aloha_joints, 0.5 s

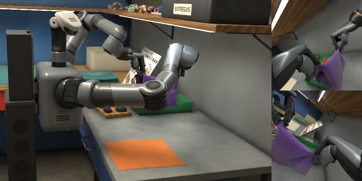R joints 79 56 -48 95 113 -60 -16, 599 -1 196, 2 31 -95, 29 91 30, 0, tips 17 36 124, 24 50 125, 6 47 125, -14 43 56. L joints 139 63 -95 123 -99 95 -61, 452 60 230, 42 1 -91, -76 -54 -35, 0, tips 18 -36 124, 24 -50 125, 6 -46 124, -14 -43 56. Torso joints 460. Base. Camera -149 -1466 549, 34 91 -24, 94 -34 5
[2.429, 1.102, -1.651, 2.144, -1.722, 1.653, -1.068, 0.00, 0.018, -0.036, 0.124, 0.024, -0.050, 0.125, 0.006, -0.046, 0.124, -0.014, -0.043, 0.056, 1.373, 0.974, -0.838, 1.665, 1.968, -1.041, -0.286, 0.00, 0.017, 0.036, 0.124, 0.024, 0.050, 0.125, 0.006, 0.047, 0.125, -0.014, 0.043, 0.056, 0.460, 0.000, 0.000, 0.000]

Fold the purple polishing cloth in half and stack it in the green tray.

[2.400, 1.097, -1.699, 2.117, -1.759, 1.701, -0.978, 0.01, 0.021, -0.069, 0.107, 0.022, -0.031, 0.116, 0.006, -0.032, 0.114, -0.013, -0.042, 0.057, 1.419, 0.894, -0.901, 1.658, 1.778, -0.899, -0.221, 0.00, 0.021, 0.071, 0.108, 0.022, 0.032, 0.116, 0.006, 0.032, 0.114, -0.013, 0.042, 0.056, 0.460, 0.000, 0.000, 0.000]
